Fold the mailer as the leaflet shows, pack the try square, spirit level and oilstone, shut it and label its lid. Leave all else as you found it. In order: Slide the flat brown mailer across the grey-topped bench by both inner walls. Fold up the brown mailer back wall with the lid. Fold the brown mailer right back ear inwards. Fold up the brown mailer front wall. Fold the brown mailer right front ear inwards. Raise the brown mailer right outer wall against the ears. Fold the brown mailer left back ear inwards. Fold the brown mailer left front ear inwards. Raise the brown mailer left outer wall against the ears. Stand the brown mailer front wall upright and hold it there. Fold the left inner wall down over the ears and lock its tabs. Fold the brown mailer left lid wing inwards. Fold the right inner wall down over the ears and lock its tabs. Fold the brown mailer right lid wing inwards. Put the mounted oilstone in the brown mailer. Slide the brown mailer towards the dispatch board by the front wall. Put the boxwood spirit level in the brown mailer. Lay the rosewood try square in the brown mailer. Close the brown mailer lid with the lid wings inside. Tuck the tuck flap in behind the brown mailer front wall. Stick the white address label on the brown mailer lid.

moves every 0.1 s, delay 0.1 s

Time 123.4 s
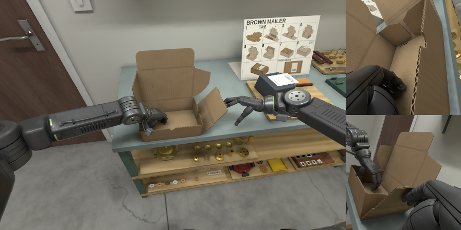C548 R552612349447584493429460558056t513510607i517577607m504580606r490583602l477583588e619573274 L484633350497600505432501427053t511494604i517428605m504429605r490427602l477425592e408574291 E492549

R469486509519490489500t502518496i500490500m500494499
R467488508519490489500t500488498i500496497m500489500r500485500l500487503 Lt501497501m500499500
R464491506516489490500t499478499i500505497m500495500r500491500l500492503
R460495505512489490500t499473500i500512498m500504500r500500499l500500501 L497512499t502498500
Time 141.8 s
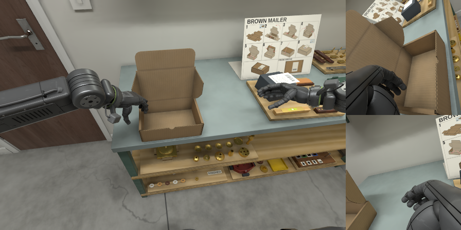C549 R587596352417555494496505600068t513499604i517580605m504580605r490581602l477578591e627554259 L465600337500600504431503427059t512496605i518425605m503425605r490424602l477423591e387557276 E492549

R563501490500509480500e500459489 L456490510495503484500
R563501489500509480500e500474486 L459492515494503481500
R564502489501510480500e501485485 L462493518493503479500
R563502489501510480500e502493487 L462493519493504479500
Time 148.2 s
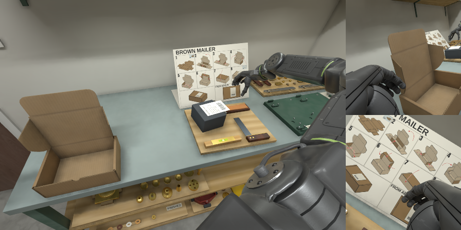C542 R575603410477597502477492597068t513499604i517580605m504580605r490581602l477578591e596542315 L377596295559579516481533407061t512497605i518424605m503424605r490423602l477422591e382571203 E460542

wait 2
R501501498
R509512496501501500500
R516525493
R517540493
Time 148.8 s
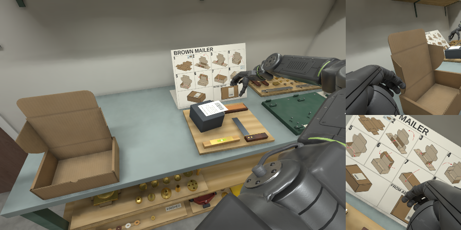C542 R577607409476597503478491597068t513499604i517580605m504580605r490581602l477578591e596543315 L377596294559579516481533407061t512497605i518424605m503424605r490423602l477422591e383571203 E460542

R512548495500501500500
R505550497
R502546498
R500538498
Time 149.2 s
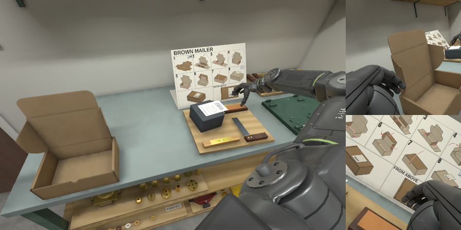C542 R580623408476597503478491597068t513499604i517580605m504580605r490581602l477578591e595552317 L376596294559579516481533407061t512497605i518424605m503424605r490423602l477422591e382571203 E460542

R500528498
R500516498
hold
hold
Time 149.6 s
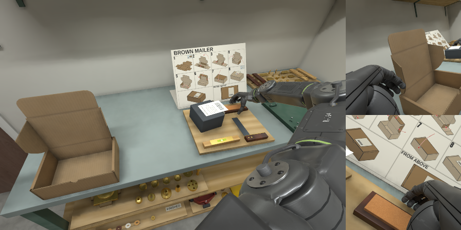C542 R580631408476597503478492597068t513499604i517580605m504580605r490581602l477578591e594556319 L376596294559579516481533407061t512497605i518424605m503424605r490423602l477422591e382571203 E460542

Rt500503500i500497500m500497500r500496500l499497501
R500499499t500509500i500491500m500491500r500491500l499491501
Rt500512500i500487500m500488500r500487500l500488501
Rt500512500i500488500m500488500r500488500l500490500
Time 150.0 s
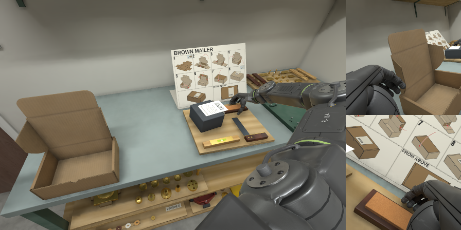C542 R580631408477597503478492597057t513504604i517574605m504574605r490574602l477571592e594556319 L376596294559579516481533407061t512497605i518424605m503424605r490423602l477422591e382571203 E460542

Rt500511500i500488500m500488500r500488500l500491499
Rt500511500i500501500m500489500r500490500l500497500
Rt500513498i500495499m500499499r500499500l500501500
Rt501528493i500489497m500498498r500498499
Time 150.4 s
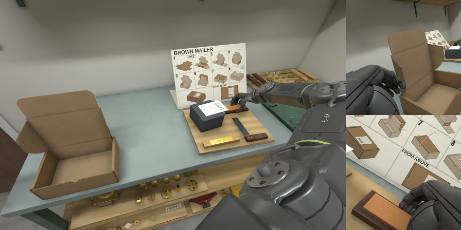C542 R580631409477597503478491597043t513510605i517566605m503564606r490564602l477562592e594556319 L377596294559579516481533407061t512497605i518424605m503424605r490423602l477422591e382571203 E460542

Rt502538487i500482496m500493497r500496499
Rt502535488
Rt502536487i499478495m500487497l500497500
hold
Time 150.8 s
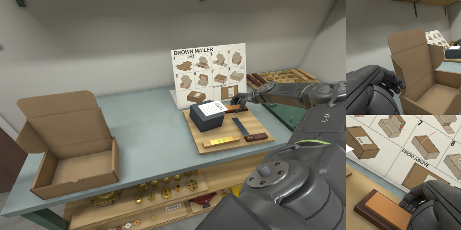C542 R580631409476597503478491597040t514514604i518566605m503567605r489566602l477564592e594556319 L376596294559579516481533407061t512497605i518424605m503424605r490423602l477422591e382571203 E460542

hold
hold
Ri500482496m501486496
hold
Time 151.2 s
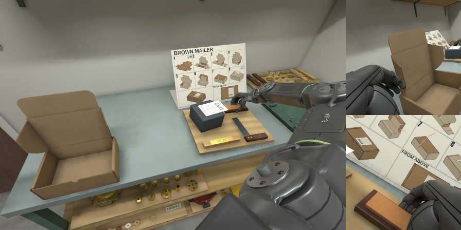C542 R580630409476597504478491597038t514514604i517563605m503567606r489567602l477561592e594556319 L376596295559579516481533407061t512497605i518424605m503424605r490423602l477422591e382571203 E460542

hold
hold
hold
Rt501535487r501493498
R500501499500500500500
Re501505498 Le501500501
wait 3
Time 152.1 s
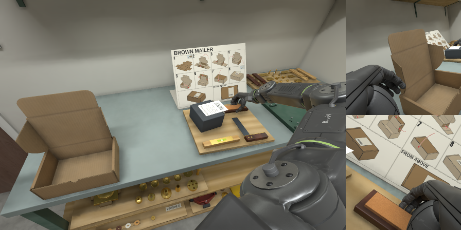C542 R580630409476597504479491597038t513514604i517563605m503567606r489566602l477561592e594557319 L376596295559579516481533407061t512497605i518424605m503424605r490423602l477422591e382570203 E460542

Re501505498 Le501500501
hold
Rt500535487
R500500498e499501500 L501499498
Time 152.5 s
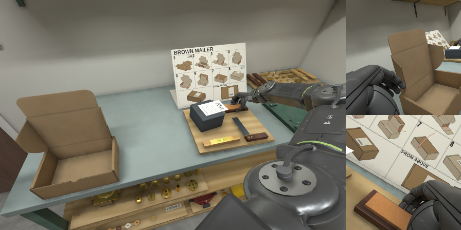C542 R580629409476597504479491597038t513514604i517563605m503567606r489567602l477561592e595557318 L376595295559579516481533407061t512497605i518424605m503424605r490423602l477422591e382570203 E460542

R500492498e504503495 L501499488e499500500
R500482498 L502500475e500499475
R499467499e511502488 L503500458
R498455498 L504500446
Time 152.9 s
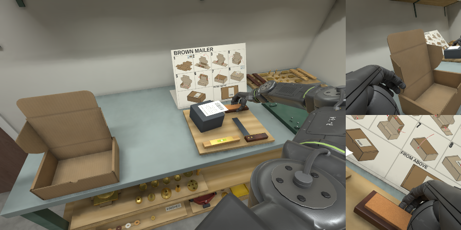C542 R580628408476597504478491597038t513514604i517563605m503567606r489567602l477561592e597559315 L377596290559579516481533407061t512497605i518424605m503424605r490423602l477422591e382571195 E460542

R497442497 L504499440
R493439494 L504500438
R479449486500498500500 L505500440
R463466477500496500500 L505499443
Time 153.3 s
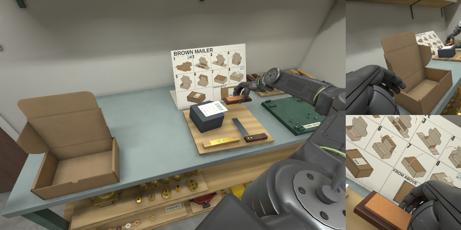C542 R577608407476597503478491597038t513514604i517563605m503567606r489567602l477562592e601558310 L379597268559579517482533407061t512497605i518424605m503424605r490423602l477422591e385568177 E460542

R450480469500495500500 L504499452
R444488466500494500500 L502499463
R442492465500494500500 L501500478
R441494465500493501500t500535487i500483496m502485495l499499500
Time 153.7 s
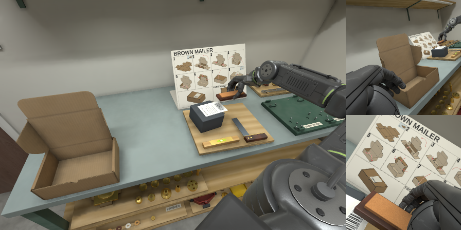C542 R560603397477597502472491596038t513514604i517563605m503567606r489567602l477562592e604556305 L380597255559579517482533407061t512497605i518424605m503424605r490423602l477422591e388564166 E460542

R440495467500493501500
R440494468500494501500
R439494471500494501500
R438494473499494501500
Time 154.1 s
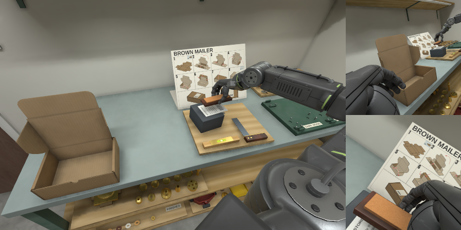C542 R542601387476597501467491594038t512514604i518562605m504567606r489567602l477562592e604554305 L380597254559579516481533407061t512497605i518424605m503424605r490423602l477422591e388564166 E460542

R436494476499494500500e486504523
R436494478499494500500t501536487i499484496m500486495l498497500
R435494482500494500500
R435493484500495501500
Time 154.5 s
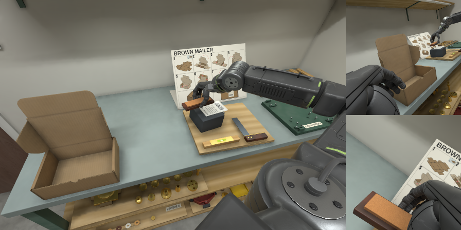C542 R518598378477597498460492591038t512514604i517562605m503566605r489566602l477561592e599555313 L380596254559579516481533407061t512497605i518424605m503424605r490423602l477422591e389564166 E460542

R435493484500495501500 L501499498
R436493482500495501500
R438494477500495500500
R440494472500495500500r501494499l500499500
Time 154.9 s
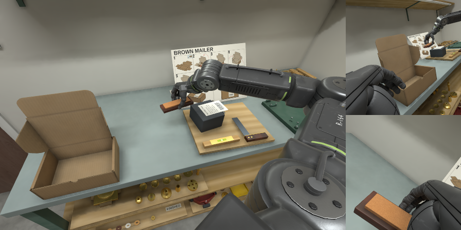C542 R499597374476597497455492589038t512514604i517562605m503566605r489566602l476561592e588556325 L380596254559579516481533407061t512497605i518424605m503424605r490423602l477422591e389564165 E460542

R444494466501495500500e463501528
R447494461500495501500e463498525
R451494456500495501500l500498500
R454493453500495501500
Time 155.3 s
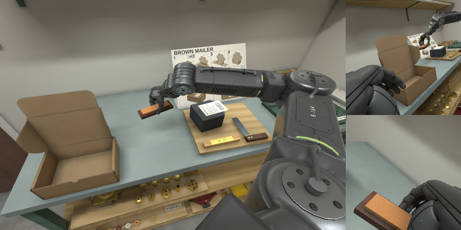C542 R477595360477597496450492586038t512514604i517562605m503566605r489566602l476561592e575556334 L380596254559579516481533407061t512497605i518424605m503424605r490423602l477422591e389564165 E460542

R457494449500494500500e459497520
R460494447500495500500e457496517
R463495444500495500500e455495516
R465494443500495501500e451492513
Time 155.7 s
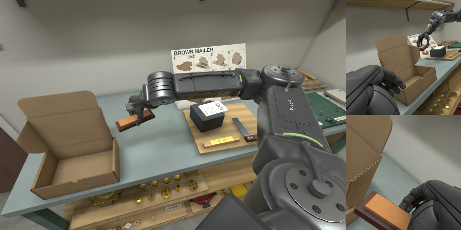C542 R464594345477597495445492583038t512514604i517562605m503566605r489566602l476561592e561555340 L380596254559579516481533407061t512497605i518424605m503424605r490423602l477422591e389564165 E460542

R465494442500495501500e448482511 Le499498502
R466494443500495500500e444470508
R467494445500496500500e441462503
R470496449500496500500e443458497
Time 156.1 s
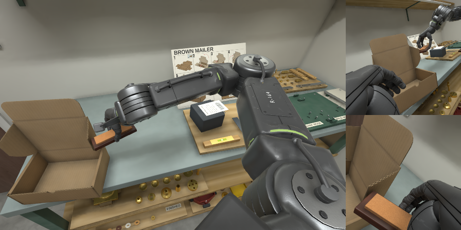C542 R452592326477597494441491580038t512514604i517562605m503566605r490566602l476561592e542547343 L380596254559579516481533407061t512497605i518424605m503424605r490423602l477422591e389563165 E460542

R477496459500497500500e453462493
R484497470500497500500e465468491
R492497483e480480493
R497498492e490491496
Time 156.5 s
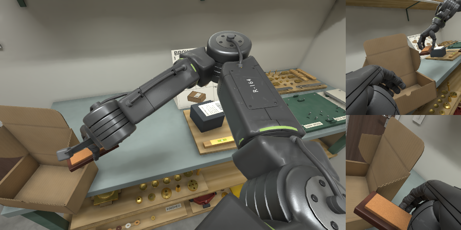C542 R444591312477597493438491578038t512514604i517562605m503566605r490566602l476561592e529535341 L380596254559579516481533407061t512497605i518424605m503424605r490423602l477422591e389563165 E460542

Re498497499
hold
hold
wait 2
R502499501
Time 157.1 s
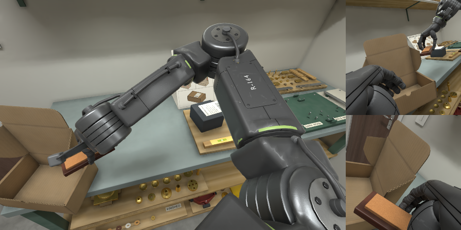C542 R444591311477597493437491577038t512514604i517562605m503566605r490566602l476561592e528534340 L380596254559579516481533407061t512497605i518424605m503424605r490423602l477422591e389563165 E460542

R503499501 L502499501
hold
hold
R502499500
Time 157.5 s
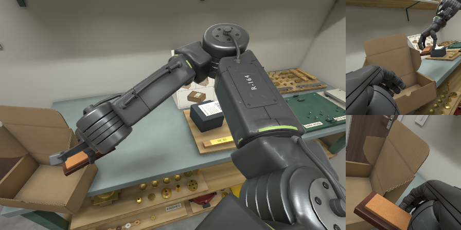C542 R444591311477597493437491577038t512514604i517562605m503566605r490566602l476561592e529534340 L380596254559579516481533407061t512497605i518424605m503424605r490423602l477422591e389563165 E460542

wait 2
B500502497
B498510486
B495521470
B493533455
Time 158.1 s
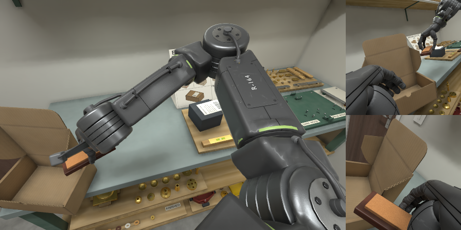C542 R444591311477597492437491578038t512514604i517562605m503566605r490566602l476561592e528534339 L380596254559579516481533407061t512497605i518424605m503424605r490423602l477422591e388563164 E460542

B492542442
B491549433
Rt502536487l501498500 B491552428
B491552429
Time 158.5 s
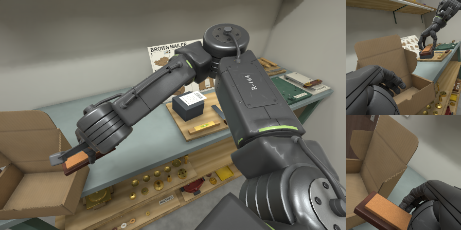C542 R444591311477597493437491577038t512514604i517562605m503566605r490566602l477561592e529535341 L380596254559579516481533408061t512497605i518424605m503424605r490423602l477422591e389563166 E460542

B492549433
B492543441
B493534452
B495522468
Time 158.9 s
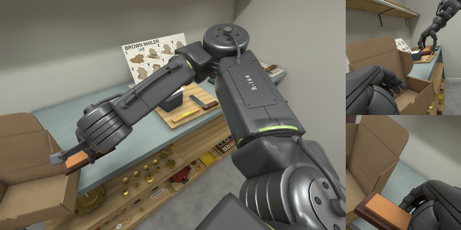C542 R444591312478597493437491577038t512514604i517562605m503566605r490566602l477560592e529535343 L381596255559579516481533408061t512497605i518424605m503424605r490423602l477422591e391563166 E460542

B498510485
hold
hold
hold
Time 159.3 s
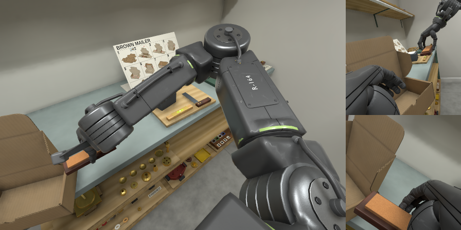C542 R444591312477597493437491578038t512514604i517562605m503566605r490566602l477560592e529535340 L380596255559579516481533407061t512497605i518424605m503424605r490423602l477422591e389563165 E460542

hold
hold
hold
hold
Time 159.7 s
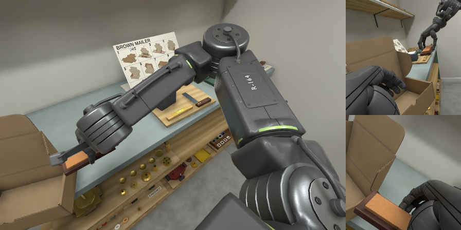C542 R444591311477597493437491577038t512514604i517562605m503566605r490566602l477560592e529534341 L380596254559579517481533408061t512497605i518424605m503424605r490423602l477422591e389563166 E460542

hold
E505500
E525500
E556500
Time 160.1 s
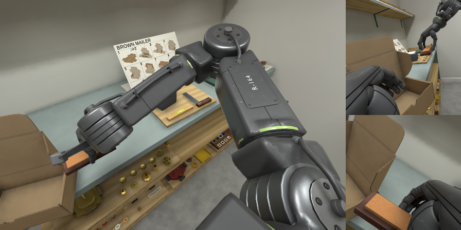C542 R446591313477597493439491579038t512514604i517562605m503566605r490566602l477560592e532534340 L381596257559579515479533408061t512497605i518424605m503424605r490423602l477422591e388563168 E461542

E591500
E618500
E630500
E625500
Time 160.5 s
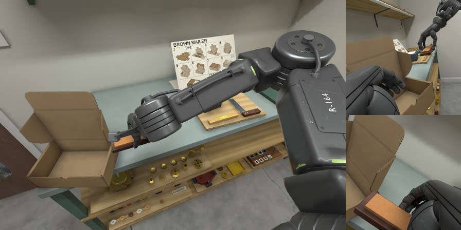C542 R486591328476597503478491597038t512514604i517562605m503566605r490566602l477560592e575534317 L403596304560579489443533425061t512497605i518424605m503424605r490423602l477422591e372563220 E486542

E604500
E570500
Rt502536487i501485497
hold
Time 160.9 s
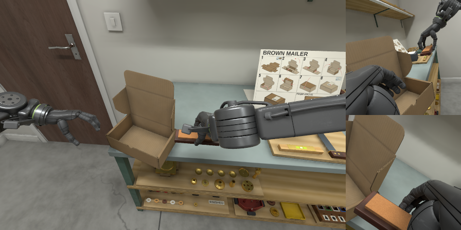C542 R522591327479597512513491599038t512514604i517562605m503566605r490566602l477560592e601534285 L436596334552579468420533450061t512497605i518424605m503424605r490423602l477422591e378563267 E506542

hold
hold
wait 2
R488502502500502500500e482489510
R473505505500505500500e462479520
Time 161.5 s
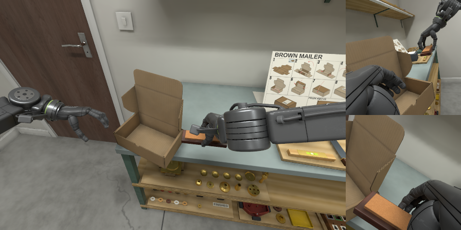C542 R523591326479597512515491598038t513514604i518562605m504566605r490567602l478561592e601534284 L438596335552579467419533452061t512497605i518424605m503424605r490423602l477422591e378563269 E507542

R456508510500508500500e438470529
R445510513500510500500e421468529
R440512515500512500500e414475526
R438512515501513500500e415489522
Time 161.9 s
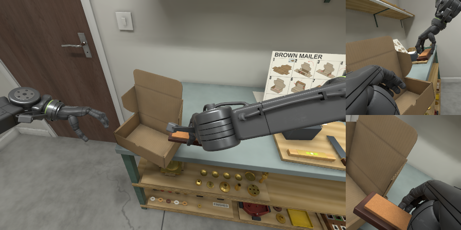C542 R508594330481597513524492597038t513514604i518562605m504566605r490567602l478561592e577524293 L438596335552579467419533452061t512497605i518424605m503424605r490423602l477422591e378563269 E507542

R438512515501513501500t502536487l499499500e419504518
R437512515501512501500e429525518
R437512515501512501500e435539516
R439514516500512501500e436541510
